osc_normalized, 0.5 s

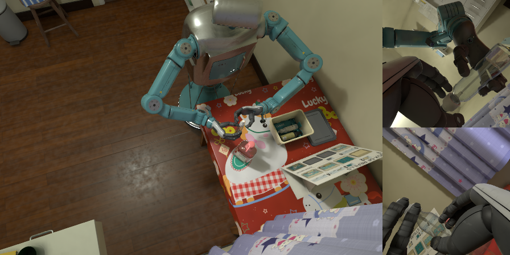R 516 -106 912, 32 94 14, 94 -34 8, 25, tips 15 26 124, 21 66 125, 4 66 125. L 510 -95 966, 63 -72 27, 76 64 -5, 40, tips 15 -19 124, 21 -74 125, 4 -74 126. Base. Camera 834 -537 2061, -34 17 -93, 39 92 3

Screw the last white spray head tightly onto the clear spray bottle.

[-0.001, 0.112, 0.069, 0.064, -0.124, -0.183, 0.79, 0.000, 0.000, 0.000, 0.000, 0.000, 0.000, 0.000, 0.000, 0.000, -0.037, 0.098, 0.077, 0.174, 0.104, 0.438, 0.16, 0.000, 0.000, 0.000, 0.000, 0.000, 0.000, 0.000, 0.000, 0.000, 0.000, 0.000, 0.000]
